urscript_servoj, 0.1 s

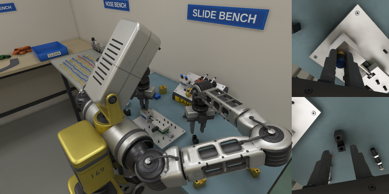R joints 110 40 -98 116 -74 88 17, 373 -127 87, 0 0 -100, 84 -54 0, 34. L joints 103 51 -85 132 -74 96 -67, 306 161 89, 0 0 -100, 51 -86 0, 14. Torso joints 324. Base. Camera -136 -461 659, 49 67 -55, 78 -62 -6
servoj([1.9243, 0.7011, -1.7045, 2.0170, -1.2851, 1.5407, 0.2993]) # right
rq_move(177) # right
servoj([1.7966, 0.8942, -1.4870, 2.3036, -1.2903, 1.6674, -1.1762]) # left
rq_move(222) # left
set_torso([0.324])
set_base([0.000, 0.000, 0.0000])

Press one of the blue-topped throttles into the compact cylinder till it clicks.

servoj([1.7841, 0.8958, -1.4946, 2.3093, -1.3072, 1.6591, -1.1749]) # left
rq_move(255) # left
set_base([0.000, 0.000, -0.0003])
